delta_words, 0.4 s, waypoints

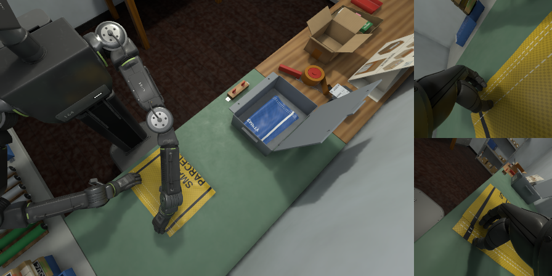R -358 938 133, 1 100 1, 72 -2 69, 30, tips 12 18 105, 18 60 105, 4 61 105, -11 61 102, -23 63 91. L -193 938 -39, 13 98 -14, 72 1 69, 30, tips 12 -18 104, 18 -60 105, 3 -61 105, -10 -61 103, -23 -63 91. Base. Camera 951, 0 94 35, 100 1 0

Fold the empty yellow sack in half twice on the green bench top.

R left 2 down 2 near 3 tipaway 0 close 16t500508500i500492500m500492501r500491500l500491500 L left 2 down 3 near 2 tipaway 0 close 14t500493500i500506500m500508500r500509500l500509500 B500500500
